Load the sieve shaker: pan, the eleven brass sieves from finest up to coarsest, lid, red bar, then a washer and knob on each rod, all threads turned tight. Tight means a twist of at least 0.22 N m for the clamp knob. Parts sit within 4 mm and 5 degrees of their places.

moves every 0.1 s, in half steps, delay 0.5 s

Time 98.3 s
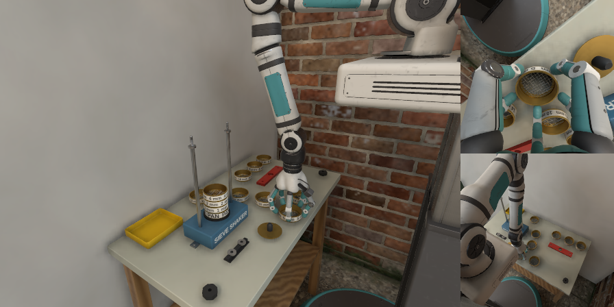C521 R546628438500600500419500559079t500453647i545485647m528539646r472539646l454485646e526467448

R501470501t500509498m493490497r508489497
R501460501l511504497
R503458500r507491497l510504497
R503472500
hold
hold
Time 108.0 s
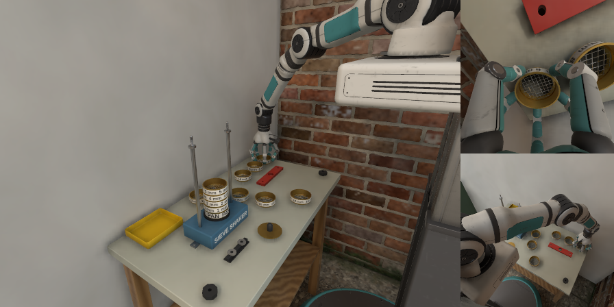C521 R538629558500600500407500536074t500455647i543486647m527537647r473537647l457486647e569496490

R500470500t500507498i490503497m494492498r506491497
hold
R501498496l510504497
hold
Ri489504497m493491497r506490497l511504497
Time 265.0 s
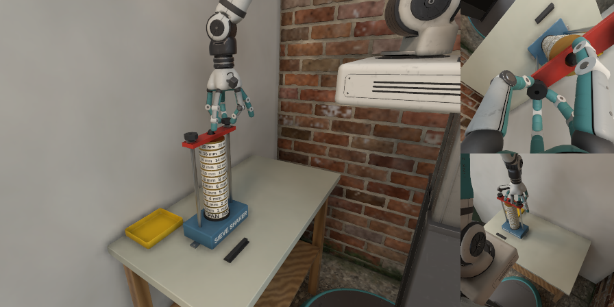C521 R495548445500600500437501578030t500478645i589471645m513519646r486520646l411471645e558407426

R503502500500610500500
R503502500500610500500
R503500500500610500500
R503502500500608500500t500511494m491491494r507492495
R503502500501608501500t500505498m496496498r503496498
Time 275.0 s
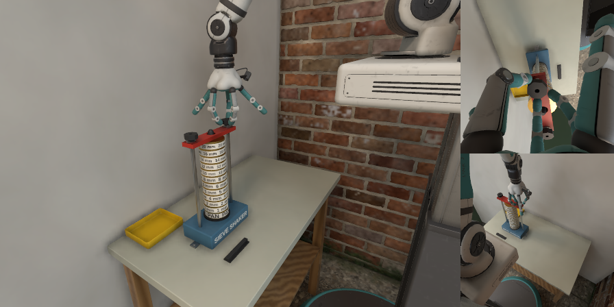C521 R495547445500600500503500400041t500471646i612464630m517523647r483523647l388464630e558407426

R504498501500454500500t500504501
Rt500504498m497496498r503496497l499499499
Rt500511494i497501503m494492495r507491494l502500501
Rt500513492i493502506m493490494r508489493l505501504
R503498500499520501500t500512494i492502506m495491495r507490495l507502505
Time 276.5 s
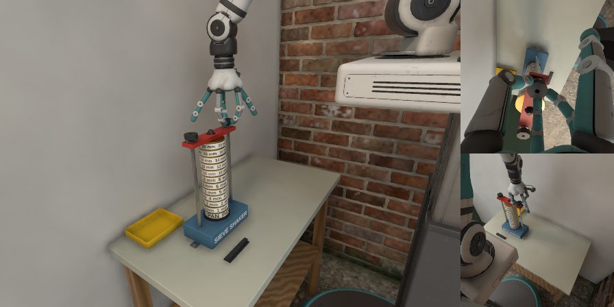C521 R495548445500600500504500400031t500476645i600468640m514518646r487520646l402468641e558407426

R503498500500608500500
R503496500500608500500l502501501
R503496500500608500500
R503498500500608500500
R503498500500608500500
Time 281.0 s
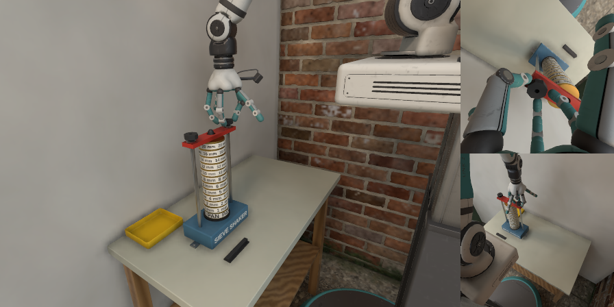C521 R495548445500600500434501425041t500471647i612464629m517523647r483524647l388464630e558407426

R503498500500392500500m499499500r500499500l499500499
R504498501500392500500t500504500m497496500r502496500
R504498501500392500500t500505500r503495500
R503498500499420501500t500505500m497496500
R503498500499464501500t500503499i499500501m498497499r502497499l499500499
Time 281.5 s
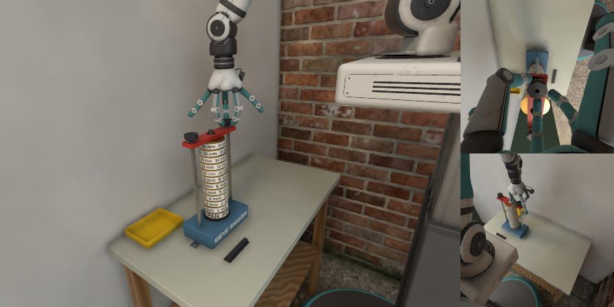C521 R495548445500600501526501404041t500471647i613464629m517523647r483524647l387463629e558407426

R503498500500492500500t500508495i497501503m495492495r505494496l501500501
Rt500513493i495501505m494489493r507492494l505501504
Rt500511495i494502505m495491495r505494496l507502506
R503496503500528500500t500511495i494502505m495490495r505494496l507502506
R504496501500570500500i494502505l506502505
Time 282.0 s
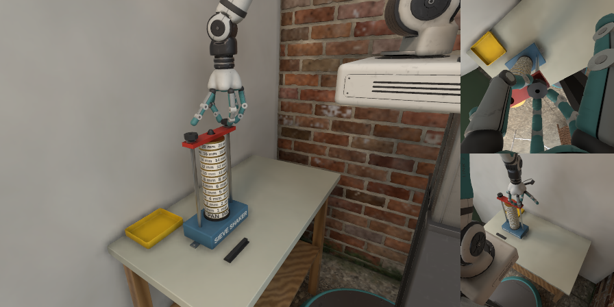C521 R495548445500600500586500448034t500475647i612464629m514521647r485520647l389464631e558407426

R504498501500598500500i494502505m495489495r505493496
R504496501500608500500t500513494i494502504m494488495r506491496l503501502
R504496501500608500500t500515492i494502504m493486493r507490494
R504498501500608500500t500516491i496501503r507489494
R504498501500608500500t500515493i494502503r507490495l503501502
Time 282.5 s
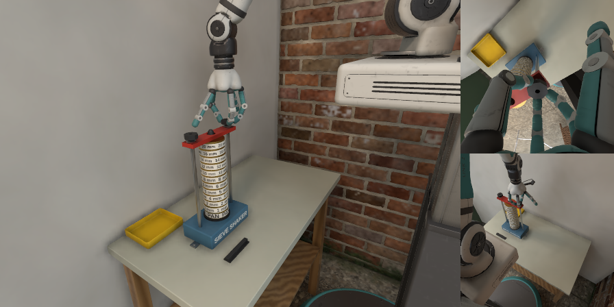C521 R495548445500600500571500430032t500476646i605466636m514520646r487519646l397466637e558407426

R506496500500608500500i496501502l504501502
R504496499500608500500t500514493i499500500m494486493r506491495
R504498499500608500500i497501501m494487493l503501502
R504498499500608500500t500513494i496501502m495488494r505492496l504502502
R504498499500608500500t500512494
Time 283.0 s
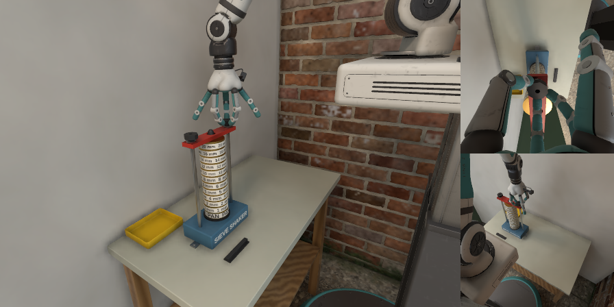C521 R495548446500600500481500402031t500476646i598468641m514520646r487519646l400467640e558407426

R504498499500608500500i496501502r504493496l502501501
R504498499500608500500m496488494l503501501
R504498499500608500500m496489495l503501501
R504498499500608500500t500511495
R503498497500608500500t500512494m496488494l502500501
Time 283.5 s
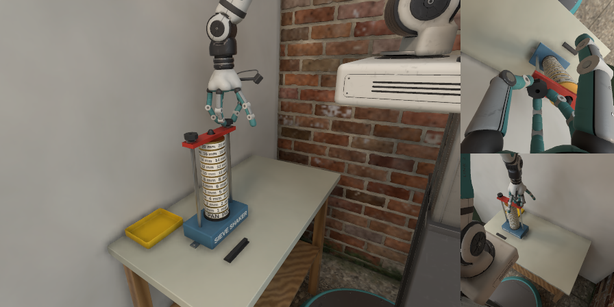C521 R495548446500600500407500463031t500476646i592470644m514519646r487518646l407470643e558407426

R503498497500608500500
R501498499499608501500
R501498499499608501500
R501498499500608500500
R501498499500608500500
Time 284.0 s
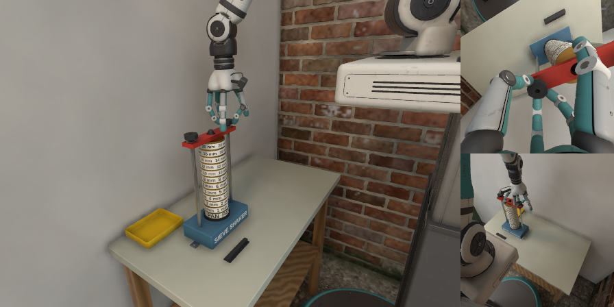C521 R496548446501600500418500558031t500476646i589471645m514520646r486519646l410471645e558407426

R501498499500608500500t500513494m496487494r505492496
R501498499501608501500m496486494
R500498500501608501500
R500498500500608500500
R500498500499608501500
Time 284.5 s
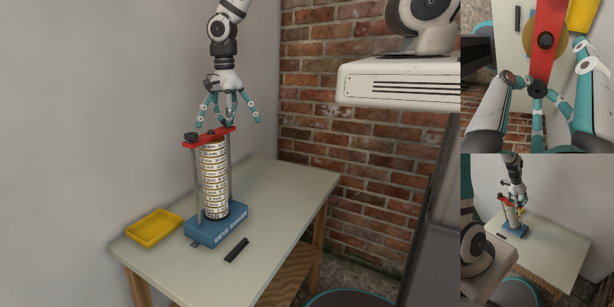C521 R496548446501600500504500600031t500476646i589471645m514520646r487519646l411471645e558407426

R501498501501608501500t500508497m497492497r502495498
R501498501501608501500t500501500m499499500r500499500
R501498501500580500500t500499500m500501500r500501500
R501498501500502500500r499501500
R501498501500430500500t500499499m501500499
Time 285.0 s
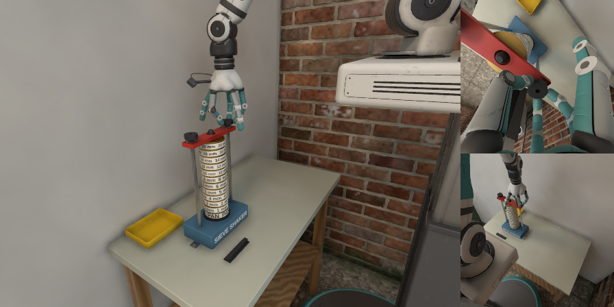C521 R496548445500600499586500551031t500476646i589471645m515519646r487519646l411471645e558407426

R503498500500396500500m501500499r499501499
R503498500500392500500t500498500m502501500r499502500
R503498500499392501500m502502500r499502499
R503498500499392501500
R504498501500392500500
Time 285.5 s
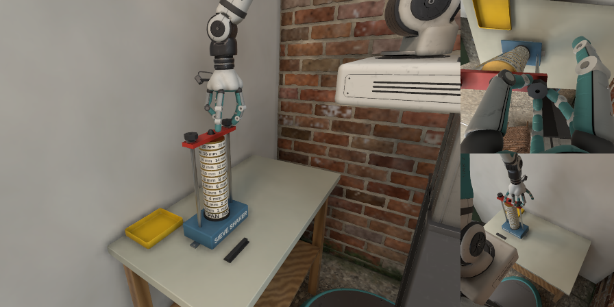C521 R495548445500600500597500524035t500474646i589471645m515522647r486521646l411471645e558407426

R504498501500392500500t500499500i511497494r499501501l489497494
R503498500500392500500i515495491m500501500l485495491
R503498500500392500500t500499500i515495490l481494488
R503498500500392500500i512496491r499500500
R503498500500392500500i510497492l491497492
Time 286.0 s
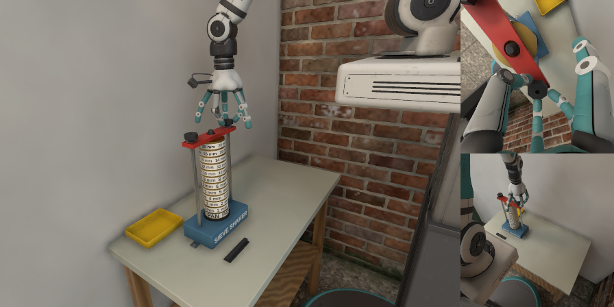C521 R495548445500600500533500595039t500473646i589471645m517523646r484523645l411471645e558407426

R501498501500392500500l495499495
R503498503500392500500i505499496
R504498501500394500500l497499498
R503498500500394500500
R503498500500392500500
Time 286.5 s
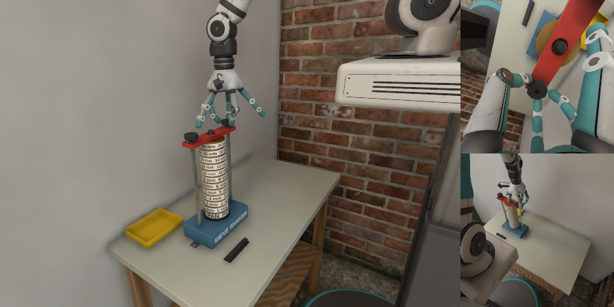C521 R495548445500600500438500579041t500472646i608465633m517523646r483523646l391464633e558407426

R503498500500392500500
R503498500500392500500
R503498500500392500500
R504498501500392500500
R504498501500392500500
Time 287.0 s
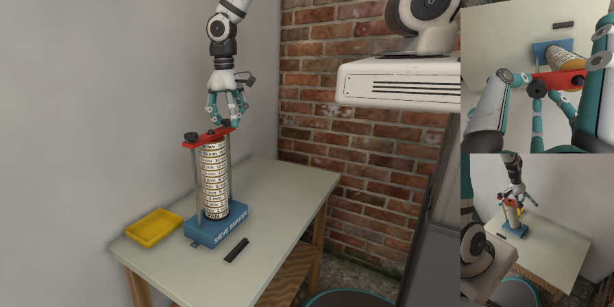C521 R495548445500600500400500491041t500472646i613464629m517523646r483523646l387463629e558407426

R503498500500392500500
R503498500500394500500
R503498500500394500500
R503498500500392500500
R503498500500392500500t500501500m499499500r500499500
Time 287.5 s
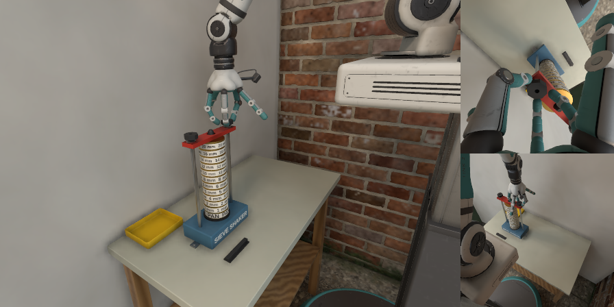C521 R495548445500600500453500412041t500472646i613464629m517523646r483523646l387463629e558407426

R504498501500392500500t500504500m497497500r503497500
R504498501500396500500
R504498501500428500500t500504500m497496500r503497500
R503498500499470501500t500502499m499499499r500499499
Rt500507496i497501503m496494497r503495497l502501502
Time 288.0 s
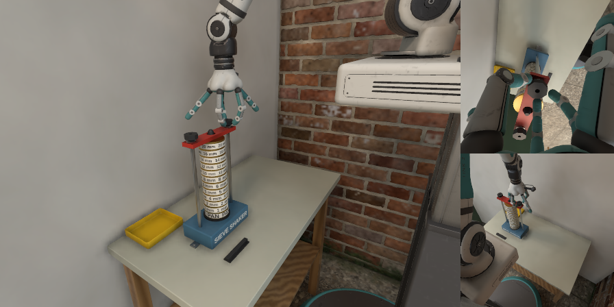C521 R495548445500600500548500413041t500472646i613464629m517523646r483523646l387463629e558407426

Rt500513493i494502505m493490494r506491495l506502505
R503498500500504500500t500514493m492489494r507490495
R503498500500536500500i494502505r506491495l506502505
R503498500500578500500i494502505m492490494l506502505
R503498500500602500500t500513493i494502505m492489493l506502505
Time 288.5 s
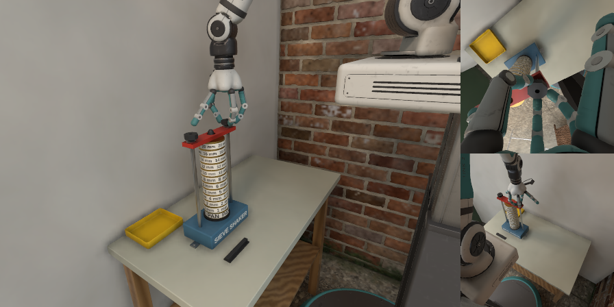C521 R495548445500600500586500449033t500476646i613464629m515521646r486520646l387463629e558407426

R503498500500606500500t500515491i494502504m490488492r508489493l506502504
R503498500500608500500t500518490i494502504m489486491r509488492l506502504
R503498500500608500500t500519489i495501503m489485490r510487491l506502504
R503496500500608500500i494502504l507502504
R503496500500608500500r510487492
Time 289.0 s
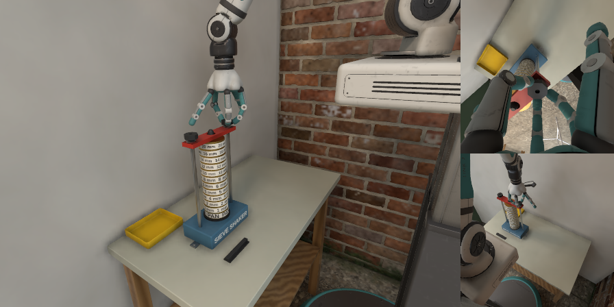C521 R495548445500600500553500415031t500477645i604467637m515520646r487519645l396466637e558407426

R503496500500608500500m488486491
R503496500500608500500l504501502
R503498500500608500500
R503498500500608500500
R503496500500608500500l502501501
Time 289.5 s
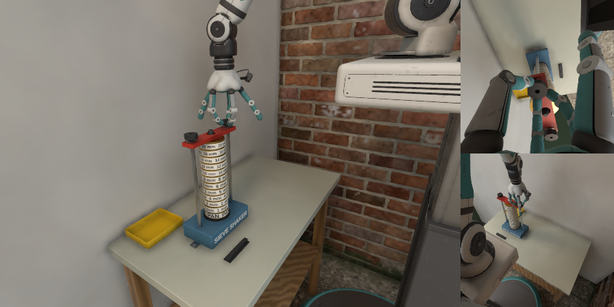C521 R495548446500600500458500409030t500477645i595469643m514519645r487518645l406469643e558407426

R503496500500608500500
R503498500500608500500
R503498500500608500500
R503496500500604500500
R503496500500586500500
